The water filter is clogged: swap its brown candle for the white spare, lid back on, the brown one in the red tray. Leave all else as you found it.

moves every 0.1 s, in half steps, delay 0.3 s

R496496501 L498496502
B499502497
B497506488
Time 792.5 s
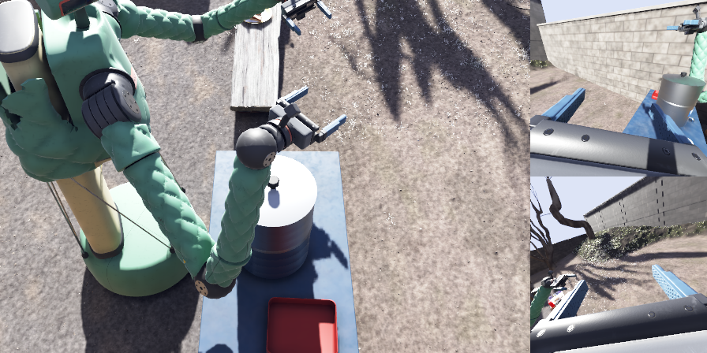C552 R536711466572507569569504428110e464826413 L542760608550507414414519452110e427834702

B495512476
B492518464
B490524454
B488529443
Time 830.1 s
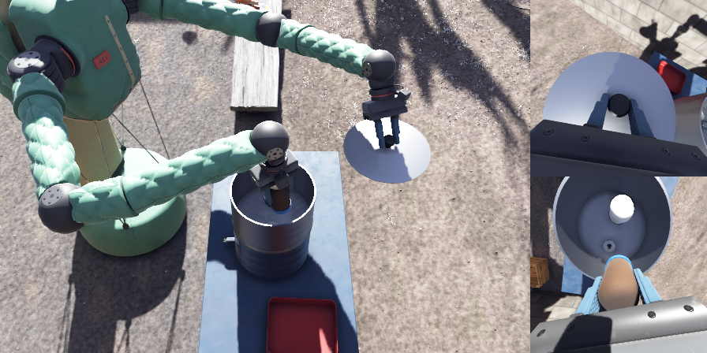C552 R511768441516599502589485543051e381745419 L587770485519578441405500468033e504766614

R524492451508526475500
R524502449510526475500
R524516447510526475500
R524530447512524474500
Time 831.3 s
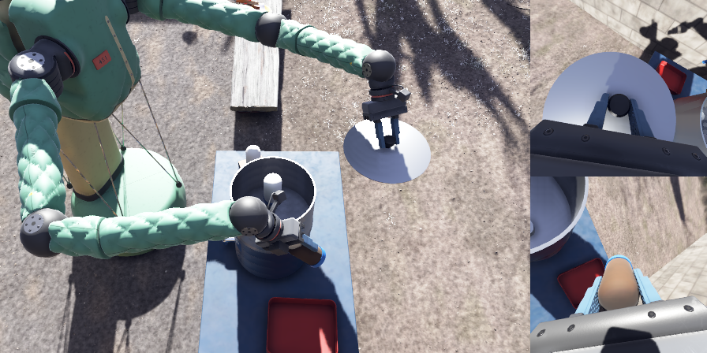C552 R528787406566575504574435480051e366766413 L587770485519579441405500468033e504766614

R512590459523520481500
R512588463525520482500
R509580469527520484500
R506574477528520488500
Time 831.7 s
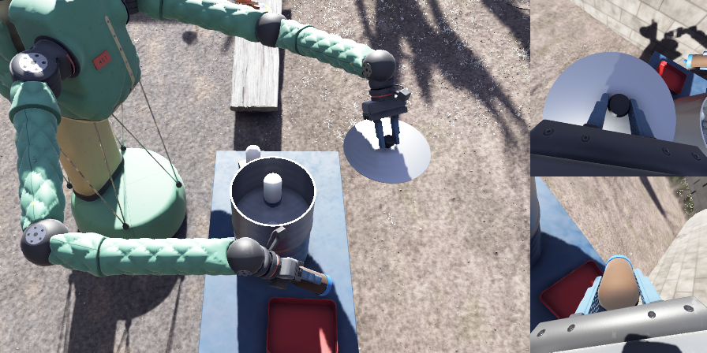C552 R532807395578563504559431458051e363777414 L587770485519578441405500468033e504766615

R504558484530522492500
R503546492529520494500
R500534498531520497500
R498528502531520499500
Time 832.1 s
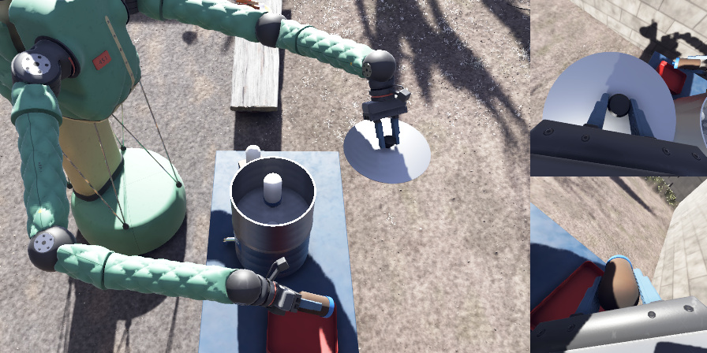C552 R534823389584555505544438435051e363787416 L587770485519579441405500468033e504766615

R498516500530520501500
R500514502528518500500
R499506504520514501500
R499502504514510500500
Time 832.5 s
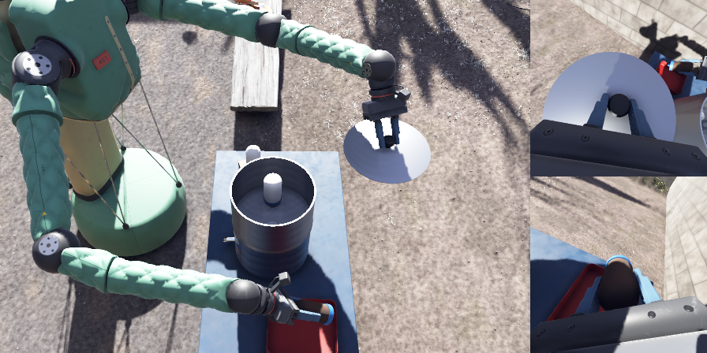C552 R534831388585553505532455417051e363791417 L587770485519578441405500468033e504766615

hold
R497496504502502500500
hold
hold
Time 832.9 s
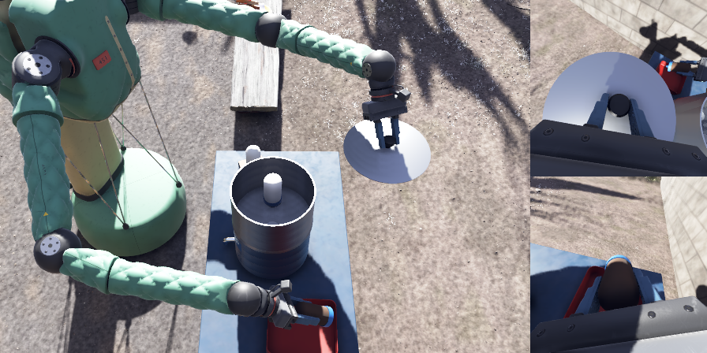C552 R534833388585553504526465410051e364792417 L587770485519578441405500468033e504766615

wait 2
R497506504508504499505
R497520504516510500500
R499536504522514499500
R499548504528518500500
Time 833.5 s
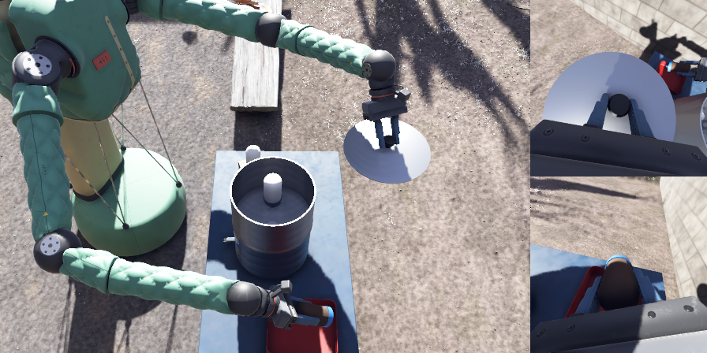C552 R534833388585553504525467409051e364792417 L587770485519578441405500468033e504766614

R497556504530520501500
R497552504528520500500
R495542503522516503500
R493530503514510504500
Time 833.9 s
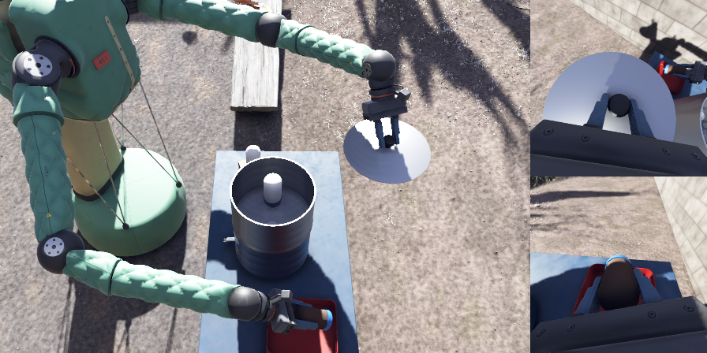C552 R534843389585553504515485402051e365797419 L587770485519579441405500468033e504766614

R489518504507504509500
R483514505502502514500e526490504
R481514503499500518500e528488504
R482516501499500518500
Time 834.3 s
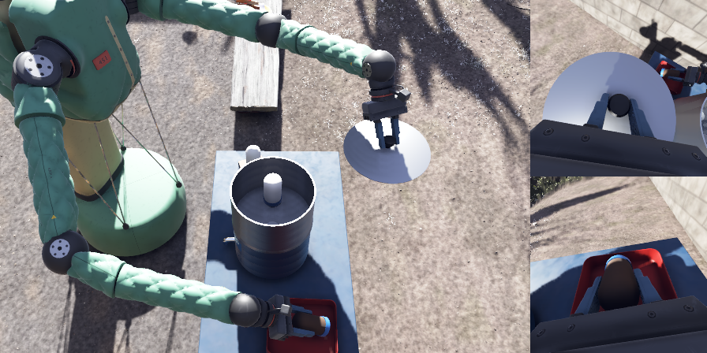C552 R533853389584555504505500400051e366799420 L587770485519579441405500468033e504766615

R484518502499500518500
R484520502499500520500
R486518502499500520500
R488512500498500516520
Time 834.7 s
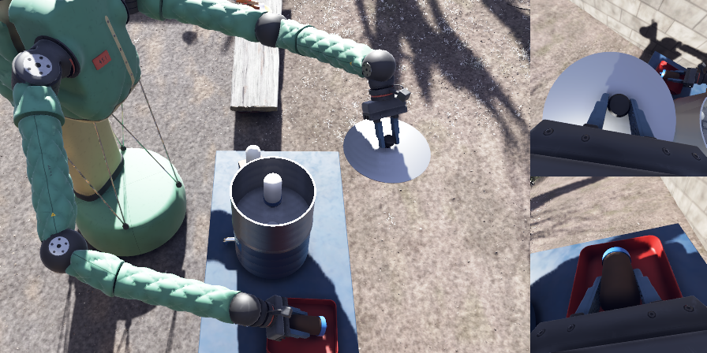C552 R530857389577564504504500400050e366795419 L587770485519578441405500468033e504766614

R494504501498500510500
hold
hold
hold
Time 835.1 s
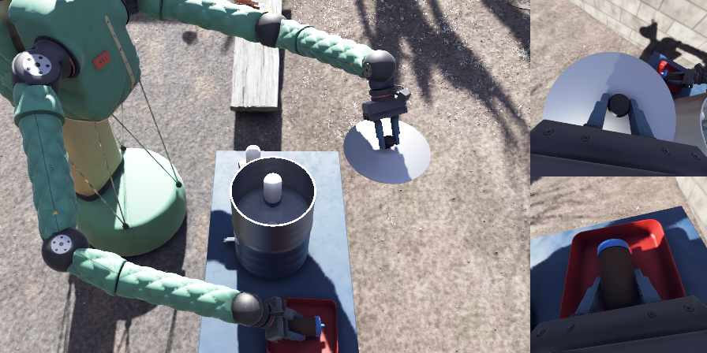C552 R527861388569572503505500400058e368793419 L588770485519579441405500468033e504766614

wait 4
R499494504
hold
hold
hold
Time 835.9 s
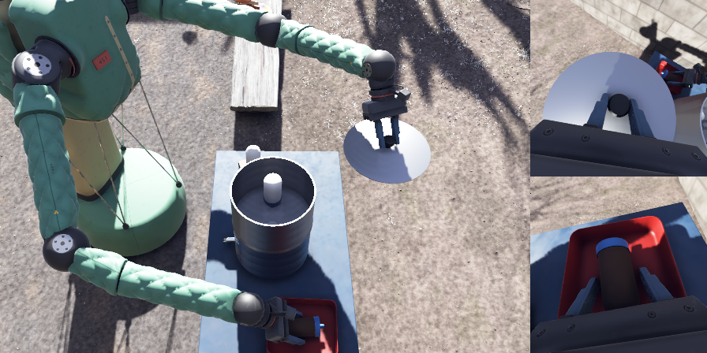C552 R527861388568573503505500400070e369793419 L587770485519579441405500468033e504766614

R495490503494494499500
R491482503488486498503
R484472502480480499500
R479462503476476500500
R473452506476474500500
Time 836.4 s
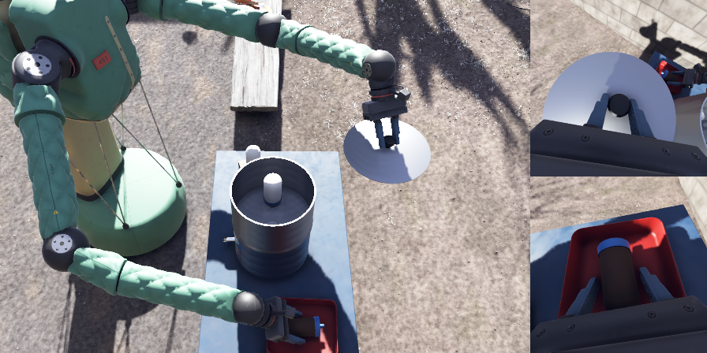C552 R527860389568573504510496401070e368792418 L587770485519579441405500468033e504766614

R468442509474470500500
R459430514475472502500
R454416523477474507503
R449408529479474507500
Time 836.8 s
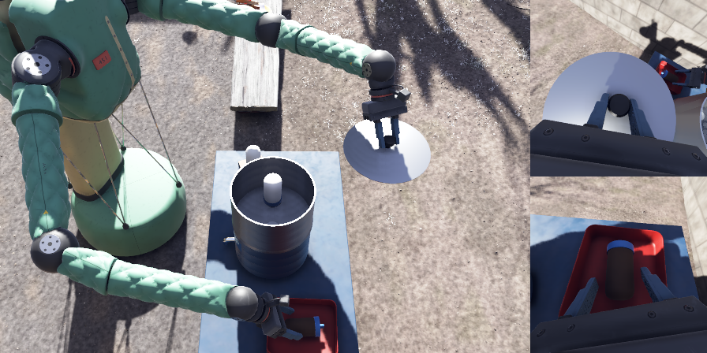C552 R521851389568573503529477407073e360788415 L587770485519578441405500468033e504766614

R448408534482476509500
R447406540484480510500
R451410545486482510503e481458491
R450410547486480512500e483462493
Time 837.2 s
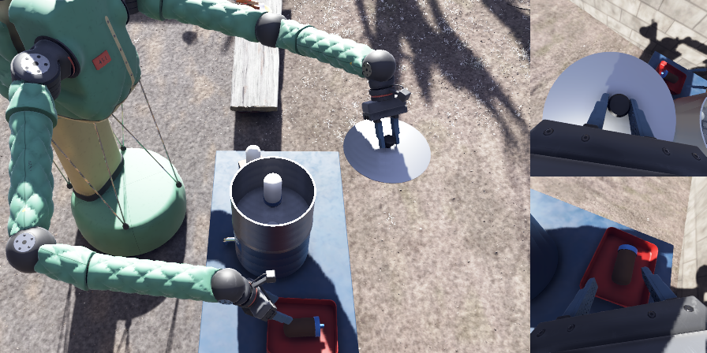C552 R510832395563577503547465419076e349778411 L587770485519579441405500468033e504767614

R452408551488480512500e484470496
R451410555488482512500e490472496
R455414558488482512500
R454416564490482513500
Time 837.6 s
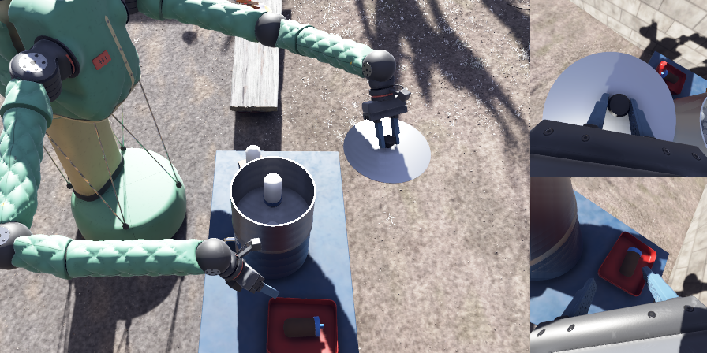C552 R499813404557582503561461431079e341769409 L587770485519579441405500468033e504766614

R457418570492480515504
R458422576490480515500
R461426581490480515505
R466432588492480515500
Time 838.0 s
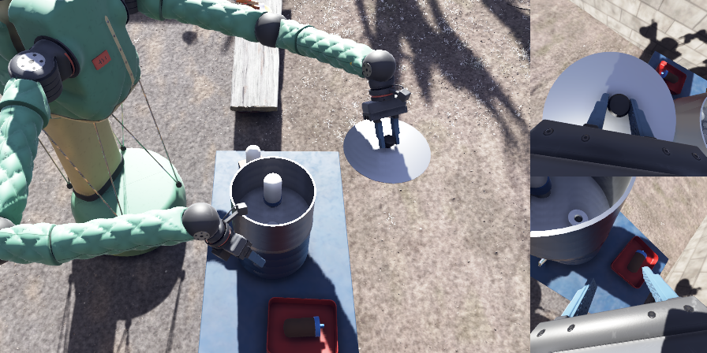C552 R489796417549587503573461444079e336762408 L587770485519578441405500468033e504766614

R471440595492480513500e536478502
R476450602492478513500e546478505
R481460606492478515500e554484504
R489470610494480515500e566486508
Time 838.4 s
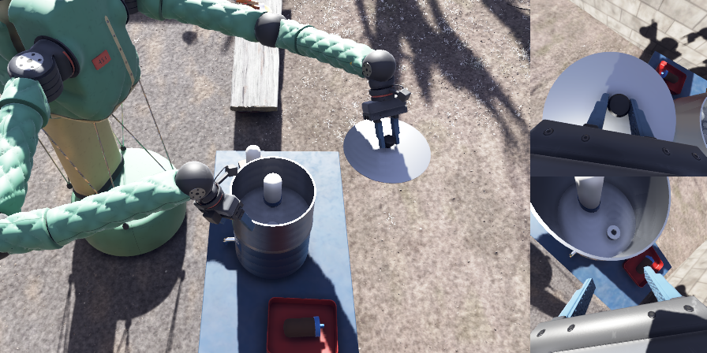C552 R482782435539592503584465459084e339757408 L587770485519579441405500468033e504766614

R493480612494480513500
R497492613494480513500
R501498611494480513500
R505512612494480511500
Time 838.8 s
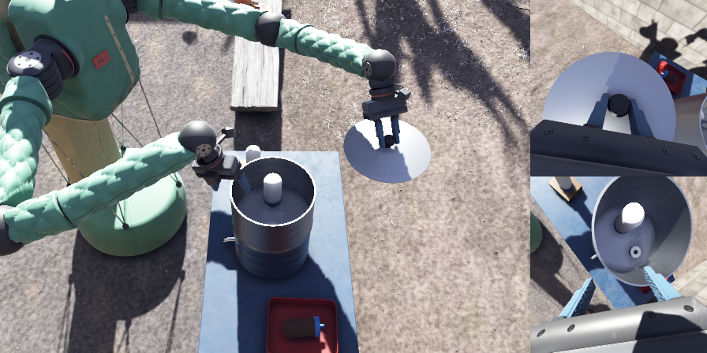C552 R479776458529596503593472475084e349753409 L587771485519579441405499468033e504767614

R507520610496480512500e586502521
R510526607496482512500e589502526
R512532605496482510500e587508528
R513542601496482510500e588516532
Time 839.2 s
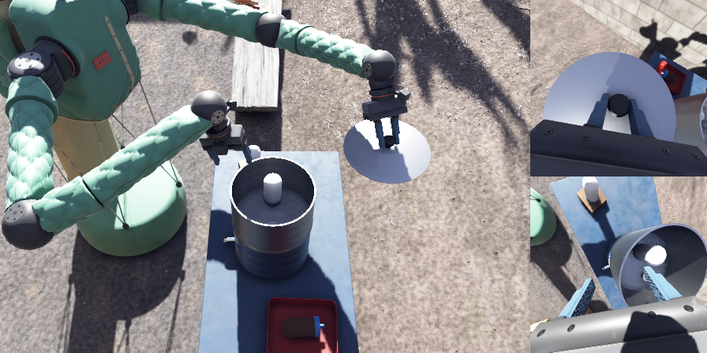C552 R480779482520598502598480490084e366751413 L587770485519579441405500468033e504766614

R513546599496482510500e590520536
R516552594498482510500e585526537
R516558592498482510500e585528541
R517560588498480510500
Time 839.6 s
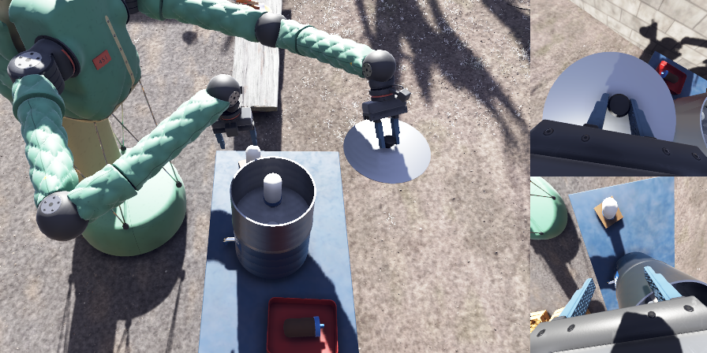C552 R483788504512599501599488504084e384752420 L588770485519578441405500468033e504766614

R515564585499478508500
R516568581499476508500
R515572575497474508500
R511568558497468506500
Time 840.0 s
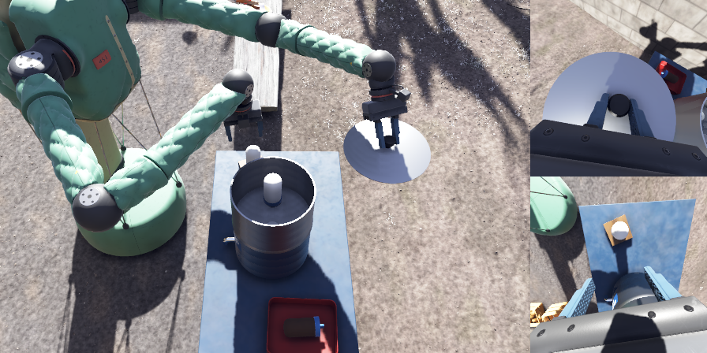C552 R486802523505600501598495519084e400758428 L588770485519578441405500468033e504766614

R508556538500464502500
R503542521500464500500
R498526510500466500500
R499516506500472500500
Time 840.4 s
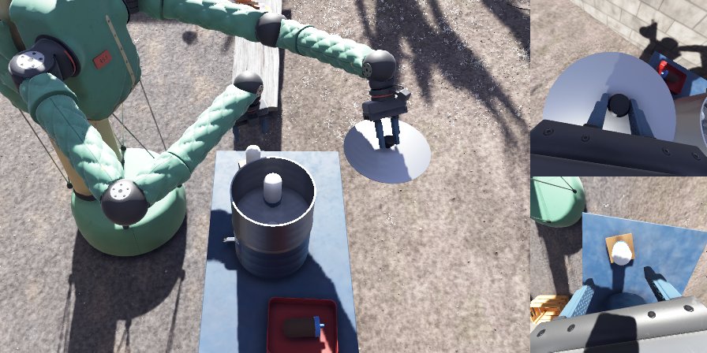C552 R489817535500600500591500542084e411765436 L588770485519578441405500468033e504766614

R500508502500482500500
hold
R500496502500498500500
hold
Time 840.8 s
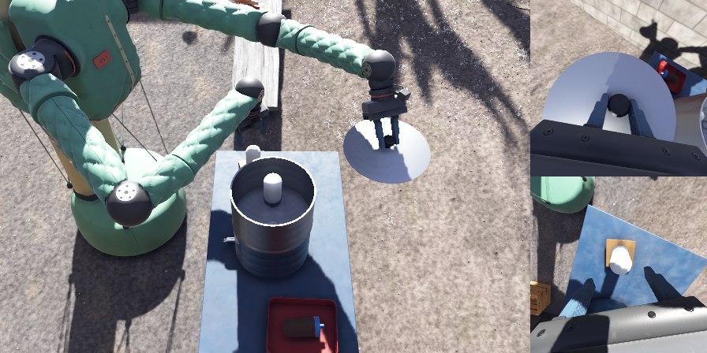C552 R489822536500600500580500560084e412767437 L587770485519578441405500468033e504766614

hold
R497498504
hold
R498498502
R498500502
hold
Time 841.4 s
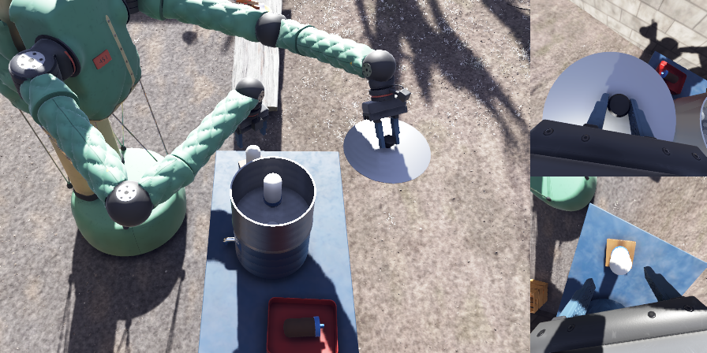C552 R489822536500600500580500561084e412767437 L587770485519578441405500468033e504766614

hold
hold
R501516504500500500497
R503540505500500500490
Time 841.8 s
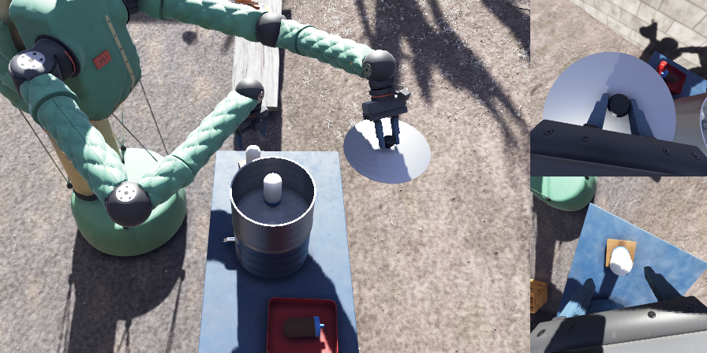C552 R489822536500600500580500561084e412768437 L587770485519578441405500468033e504766614

R503566505
R503582505498500500496e506542511
R501580504
R501564504
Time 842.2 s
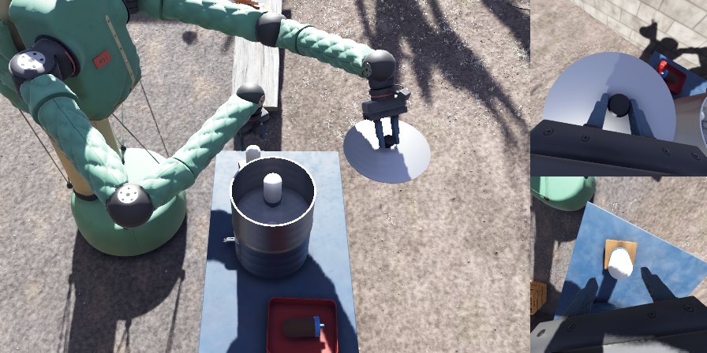C552 R490831536500600500580500561074e412772438 L587770485519578441405500468033e504766614

R498544502
R498526502
R498512502
R500502502500500498497
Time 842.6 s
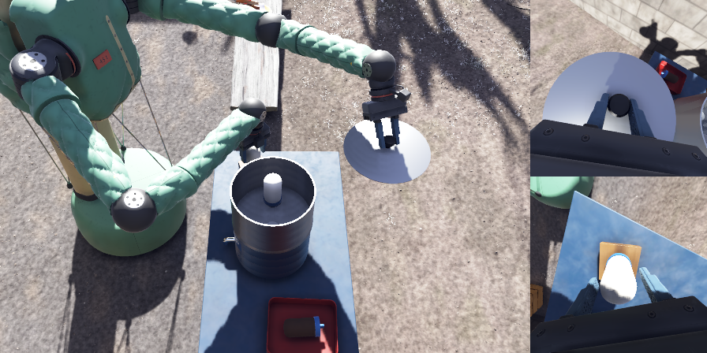C552 R490846537499600500580501561070e412779439 L587770485519578441405500468033e504766614

hold
R498496502500500500470
hold
hold
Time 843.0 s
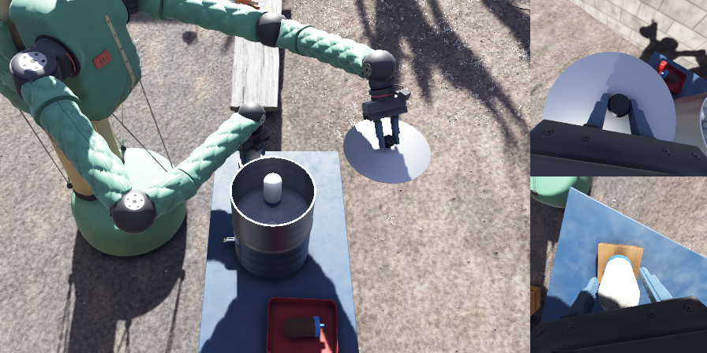C552 R490848537500600500580500561067e412780439 L587770485519578441405500468033e504766614

R500496502
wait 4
R500496502
R502494502
hold
hold
R498496502
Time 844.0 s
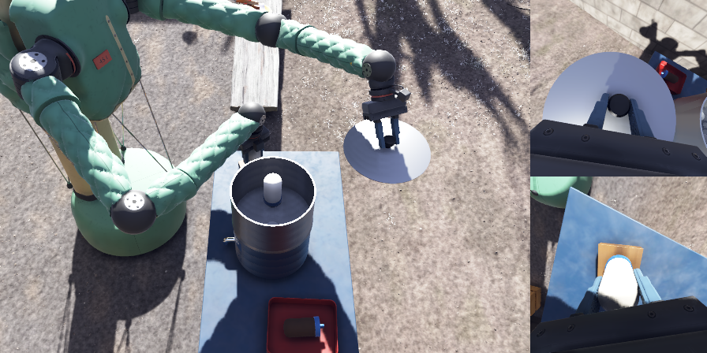C552 R490848537500600500580500561051e412780439 L587770485519578441405500468033e504766614

hold
R498490502
R500478502500498500500
R500454500500496500500
R500426500500494500500
R501404496500494500500
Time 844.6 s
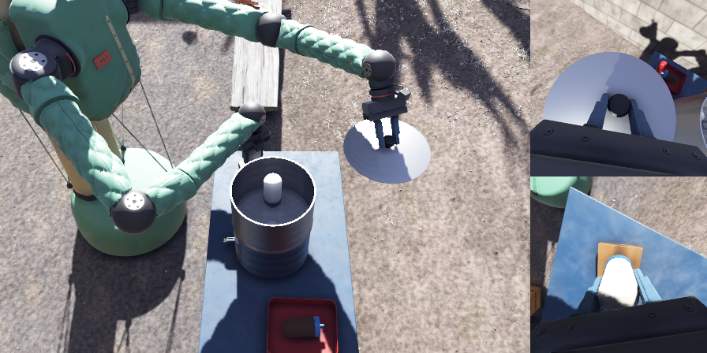C552 R490847536500600500579500561051e412779439 L587770485519578441405500468033e504766614

R500392490500494500500
R501390482500494500500
R502390472500494500500
R504390464e486448486
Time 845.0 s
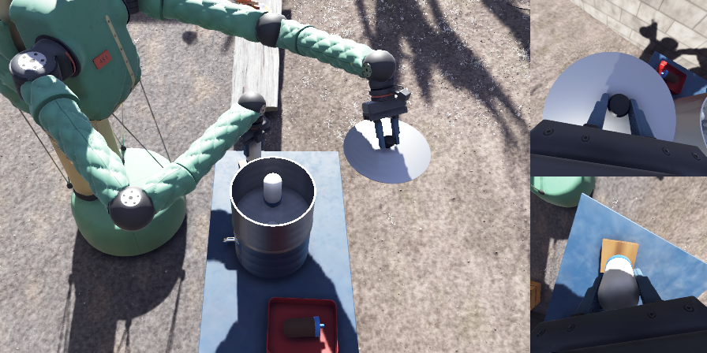C552 R491831535500600500577500564051e411770437 L587770485519578441405500468033e504766614

R504396460502498502500e486450488 Le493496477
R507396457502496502500
R506396450
R506402446500498500500
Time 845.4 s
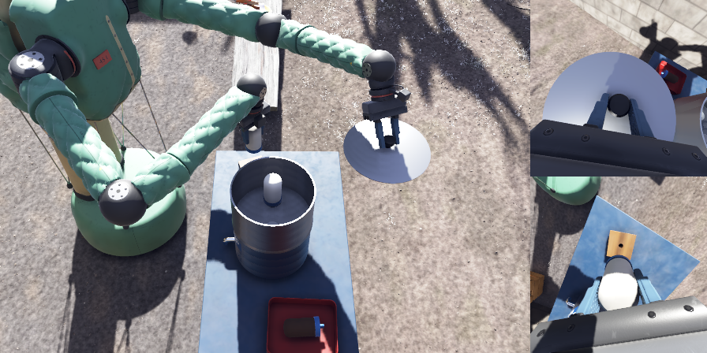C552 R491807528500600501575499567051e408758433 L587770485519579441405500468033e504766614

R507408442500496500500
R510408435500496500500
R510416433500496500500
R512420423e481472491
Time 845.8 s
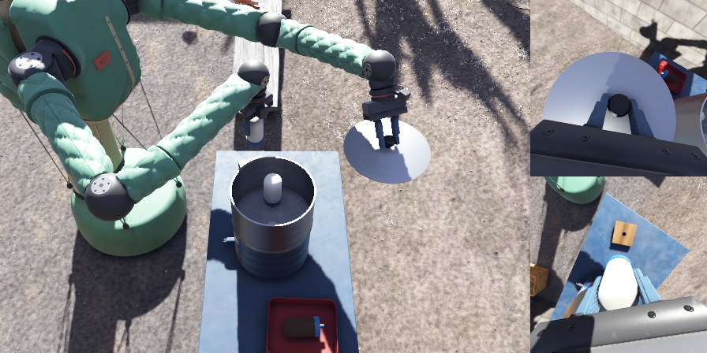C552 R493786516499600502573499569051e402748430 L587770485519578441405500468033e504766614

R513430415500498500500e479470491
R514440411498496500500e475454492
R515452405498496500500e475462492
R518462400498496498500e483484493
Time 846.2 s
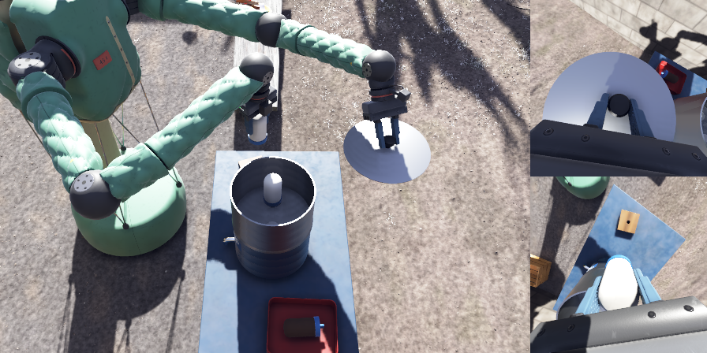C552 R496769500499600503571499570051e395741427 L588770485519578441405500468033e504766614

R520476396498496498500e491502495
R520490396498496500500e493510495
R520500396498496500500e498510498
R518510396496496499500
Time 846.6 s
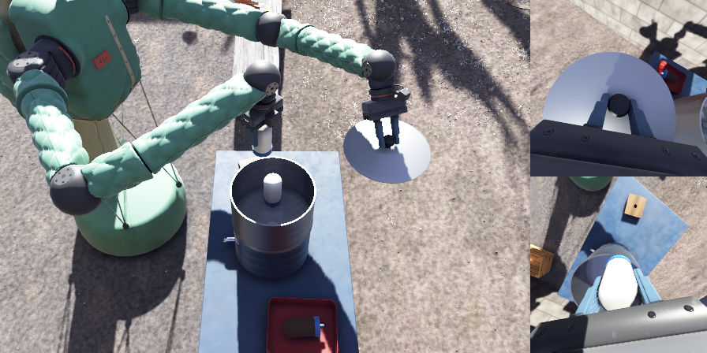C552 R500760478500600502569499573051e388735424 L587770485519578441405500468033e504766614

R517522405496494499500
R513532427496492499500
R506538462498490500500
R502526490498492498500
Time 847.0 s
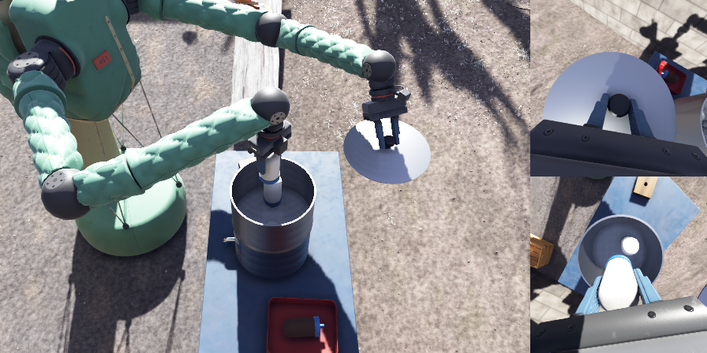C552 R505762454500600501566500575051e385737422 L587770485519579441405500468033e504766614

R500510502
R499498504500498500500
hold
hold
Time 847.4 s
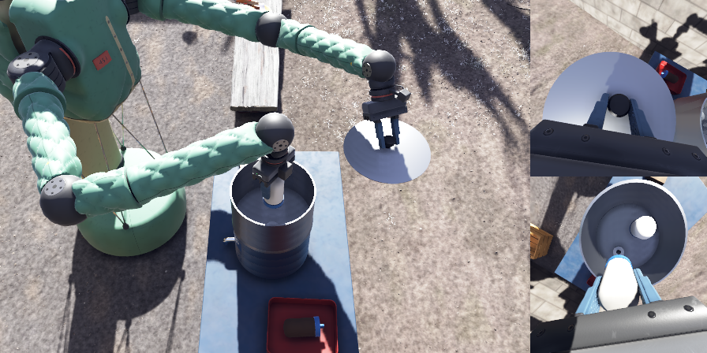C552 R506769446500600500562500579051e384740421 L588770485519579441405500468033e505766615

R497512504500494500500
R497530504500486500500
R497554504500478500500
R499570504498472500500
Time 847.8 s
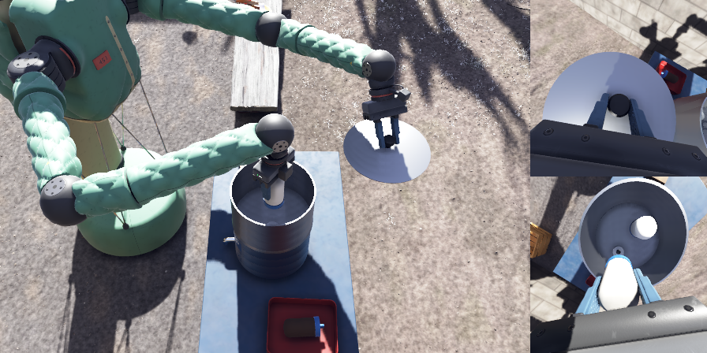C552 R507769446500600500561500579051e384740421 L587770485519578441405500468033e504766614

R497586504498470500500
R497580506500474500500e510538502
R497568504500482500500e514530504
R499548504500488500500
